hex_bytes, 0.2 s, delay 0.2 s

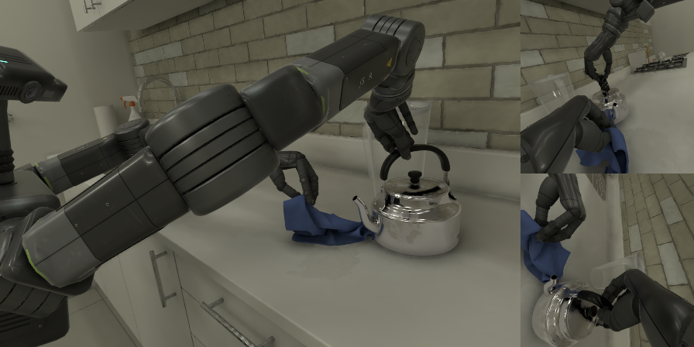R 231 177 624, 43 90 7, -15 0 99, 15, tips 16 31 124, 21 60 125, 5 61 125, -12 57 122, -27 57 109. L 61 260 649, 40 81 -43, -90 43 -4, 0, tips 14 -39 124, 23 -49 125, 5 -52 127, -12 -43 120, -27 -49 109. Camera 353, -4 29 96, 99 12 0

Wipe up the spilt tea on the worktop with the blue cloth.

800801800800800800FEA8008008008008008008008008008008008008008008006707C070176A77D7D5FFF8008008008027ED80B800800800800800800800800800
